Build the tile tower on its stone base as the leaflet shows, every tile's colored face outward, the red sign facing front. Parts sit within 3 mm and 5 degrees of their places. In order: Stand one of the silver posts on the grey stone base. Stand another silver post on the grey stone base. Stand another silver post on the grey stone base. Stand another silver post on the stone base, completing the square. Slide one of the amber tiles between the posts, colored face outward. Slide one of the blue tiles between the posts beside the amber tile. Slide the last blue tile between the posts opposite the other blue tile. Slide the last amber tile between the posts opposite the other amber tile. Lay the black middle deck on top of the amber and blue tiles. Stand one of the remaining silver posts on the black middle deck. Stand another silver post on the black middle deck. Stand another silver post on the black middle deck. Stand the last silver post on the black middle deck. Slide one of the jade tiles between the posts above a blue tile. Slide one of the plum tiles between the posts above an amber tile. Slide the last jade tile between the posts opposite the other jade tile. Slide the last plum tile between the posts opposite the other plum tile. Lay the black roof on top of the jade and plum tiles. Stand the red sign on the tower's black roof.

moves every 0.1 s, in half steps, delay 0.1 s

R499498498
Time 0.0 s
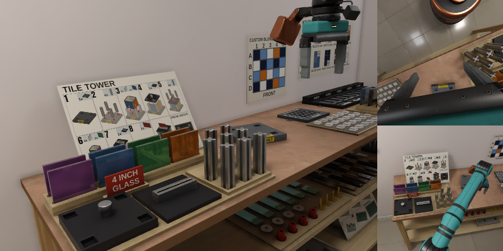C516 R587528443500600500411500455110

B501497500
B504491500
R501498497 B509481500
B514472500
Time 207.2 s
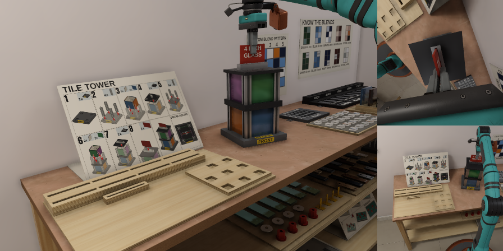C516 R559517525500600500465500594004

hold
hold
hold
R501502497500500500536
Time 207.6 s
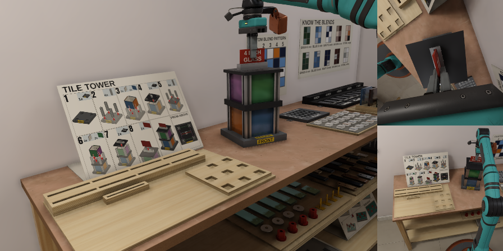C516 R559520525500600500465500594004

hold
hold
hold
R502496499
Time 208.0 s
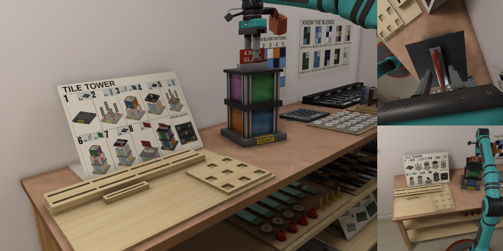C516 R559521525500600500465500594040

R502488499
R502478499
R501458497
R501440497
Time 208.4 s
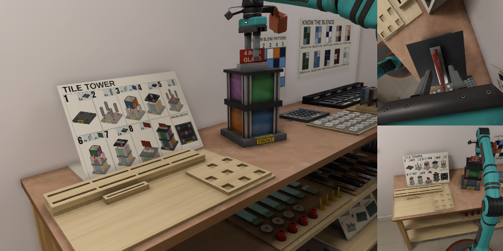C516 R559518525500600500465500594040

R496430493
R490430485
R477438472
R465448459
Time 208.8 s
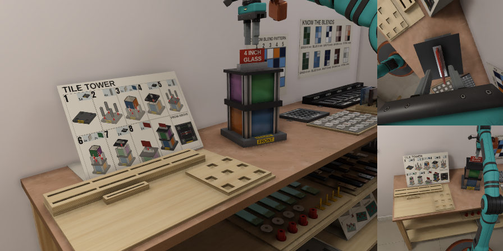C516 R557506523500600500465500594040

R450460440
R441468424
R439472416
R445476419
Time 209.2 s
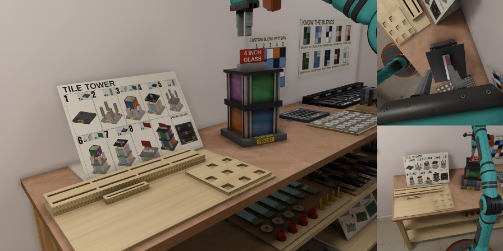C516 R548500512500600500465500594040

R457484433
R471496450
R482508469
R492516484
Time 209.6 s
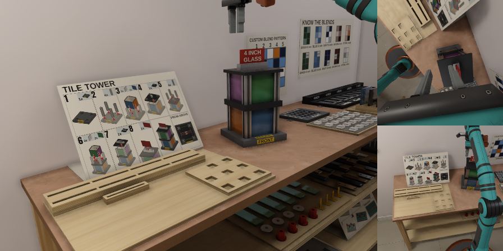C516 R541499502500600500465500594040

hold
R502504496
hold
hold
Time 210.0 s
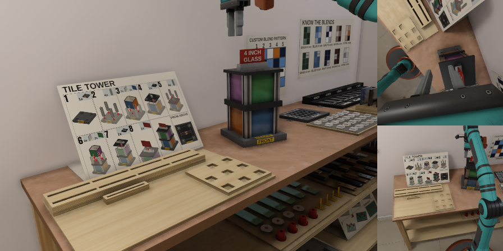C516 R541500501500600500465500594040

hold
hold
hold
hold
